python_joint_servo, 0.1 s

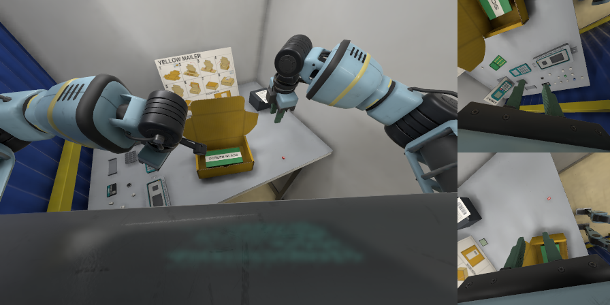R joints 89 34 -74 92 73 -99 -43, 519 -196 1079, 16 -8 -98, -98 -14 -15, 36. L joints 97 32 -90 129 -103 115 -18, 348 178 1078, 25 39 -88, -92 38 -9, 35. Torso joints 519. Base. Camera 83 -4 1436, 61 -3 -79, -5 -100 0
right.servo_j([1.550, 0.596, -1.298, 1.603, 1.278, -1.735, -0.756])
right.gripper.move(0.036)
left.servo_j([1.695, 0.564, -1.568, 2.245, -1.794, 2.005, -0.311])
left.gripper.move(0.035)
torso.move(0.519)
base.move(0.000, 0.000, 0.000)

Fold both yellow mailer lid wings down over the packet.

right.servo_j([1.565, 0.501, -1.280, 1.421, 1.335, -1.733, -0.837])
left.servo_j([1.767, 0.585, -1.618, 2.115, -1.748, 1.864, -0.360])
